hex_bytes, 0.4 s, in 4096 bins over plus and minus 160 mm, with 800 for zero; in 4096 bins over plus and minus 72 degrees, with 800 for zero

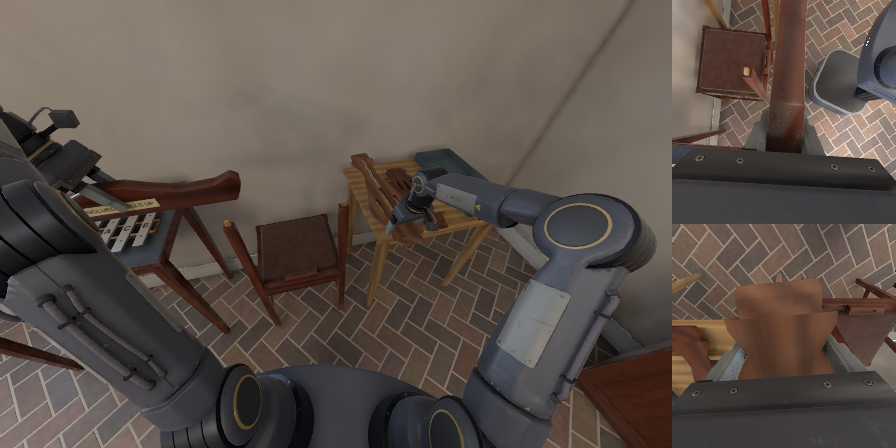R 223 556 513, -7 98 20, -94 0 -34, 94. L -456 316 370, 44 89 11, 25 0 -97, 32. Base. Camera 694, 0 73 69, 100 0 0

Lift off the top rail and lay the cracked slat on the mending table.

7EA77C9DC84E7B891F3C6800800800800800800FED800800800
